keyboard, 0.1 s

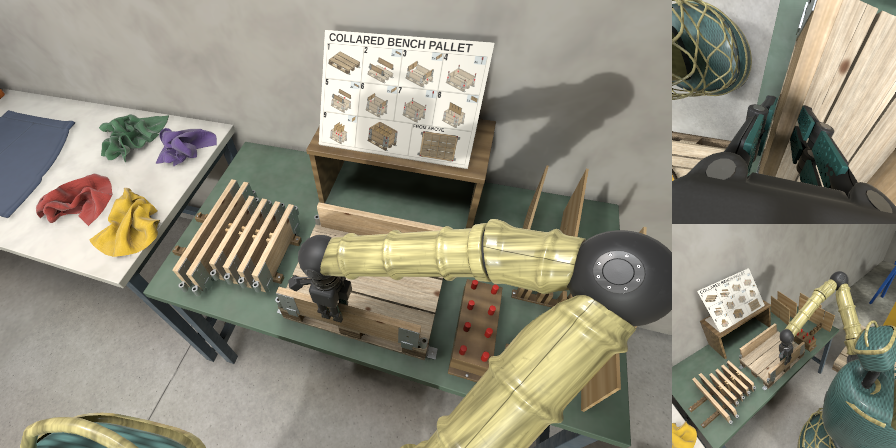R -102 899 430, 1 100 1, 33 -1 94, 30. Base. Camera 1062, -9 79 60, 99 11 0

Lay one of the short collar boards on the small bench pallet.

> r7 s1
